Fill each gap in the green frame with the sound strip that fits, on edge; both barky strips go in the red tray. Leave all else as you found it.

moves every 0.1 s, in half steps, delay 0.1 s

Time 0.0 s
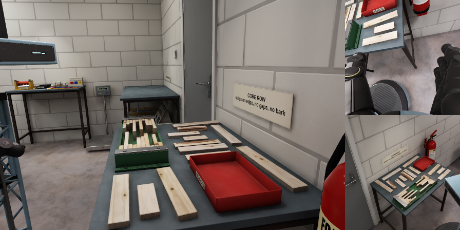C513 R422544329572564528509531405152t500408676i530590678m500590678r470590678e340389321

hold
R511492521506496501500t500503500i500497500m500497500r500497500
R529478557516492502500t500507500i500493500m500493500r500493500
R548466588524486504500t500510500i500490500m500490500r500490500
R556460605530482505500t500510500i500490500m500490500r500490500
R558458612531480508500t500509499i500490499m500490499r500490499
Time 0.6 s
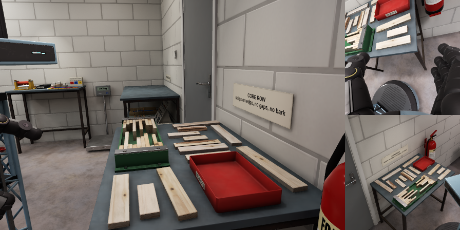C513 R429539342568561540515543411142t500416677i530581679m500581679r470581679e348386322

R560458614528478511500t500508499i500490499m500490499r500490499
R562458615526474513500t500506500i500489500m500489500r500489500
R562456615523472514500t500506500i500489500m500489500r500489500
R562458615521470516500t500507500i500489500m500489500r500489500
R562460615519468515500t500508499i500489500m500489500r500489500
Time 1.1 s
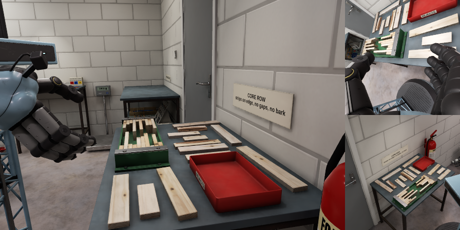C513 R445527373550555567526565428114t500427676i530564678m500564678r470564678e373380331

R564468615514468516500t500509499i500489500m500489500r500489500
R561478617512470519500t500509499i500489500m500489500r500489500
R562488615509472521500t500509500i500488500m500488500r500488500
R560498612507474520500t500510500i500488500m500488500r500488500e597518556
R559508610503474521500t500511500i500488500m500488500r500488500e597524558
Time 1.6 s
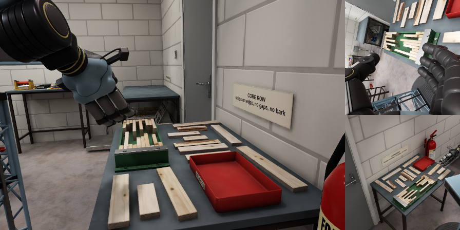C513 R461521403520552583531577445085t500439676i530548678m500548678r470548678e400378346

R559514610501476521500t500511500i500495500m500495500r500495500e598526568
R560518612498480522500t500510500i500495500m500495500r500495500e598528578
R558522614495482521500t500511500i500496500m500496500r500496500
R556522611491484518500t500511500
R558522612489486518500t500502500i500498500m500498500r500498500
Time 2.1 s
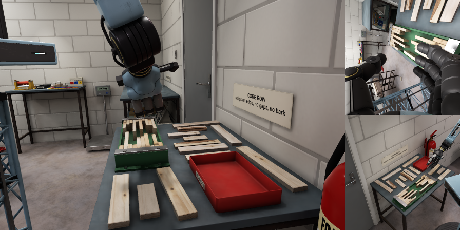C513 R476525433492554584525583450061t500454676i530538678m500538678r470538678e426385365

R560522614487490519500t500501500
R559522618483492516500t500502500
R559522618482494514500t500505500
R558520620478498513500
R560522621476504513500t500506499i500496499m500496499r500496499
